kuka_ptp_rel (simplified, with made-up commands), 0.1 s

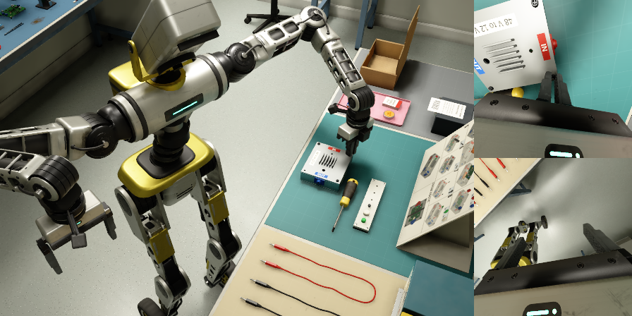R joints 10 111 13 112 119 -103 25, 310 -394 1199, 0 0 -100, 0 -100 0, 110. L joints 49 94 -72 108 85 -67 -167, 313 471 906, 0 0 -100, 4 100 0, 8. Torso joints 468. Base. Camera 936 -515 2005, -54 45 -71, 65 76 -2

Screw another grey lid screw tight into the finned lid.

L: PTP_REL {A1 -0.05, A2 0.14, A3 -0.04, A4 -0.12, A5 0.32, A6 0.26, A7 0.83}
L: GRIP(17.8)
